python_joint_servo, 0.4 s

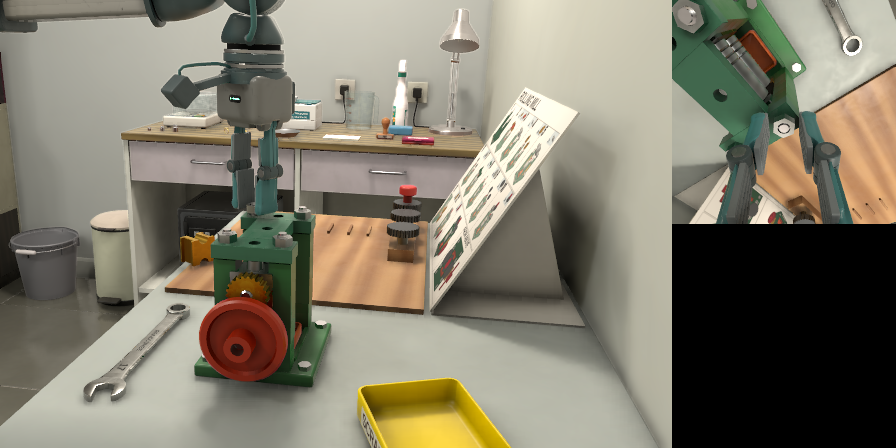R joints -8 94 125 125 0 -94 132, 750 97 165, 0 0 -100, -83 56 0, 25. Torso joints 653. Base. Camera 931 -569 336, -13 95 -28, 99 14 3
arm.servo_j([-0.138, 1.641, 0.125, 0.125, 0.000, -1.646, 2.303])
arm.gripper.move(0.025)
torso.move(0.653)
base.move(0.000, 0.000, 0.000)

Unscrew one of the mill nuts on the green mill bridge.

arm.servo_j([-0.139, 1.642, 0.124, 0.124, -0.002, -1.638, 2.304])
arm.gripper.move(0.000)
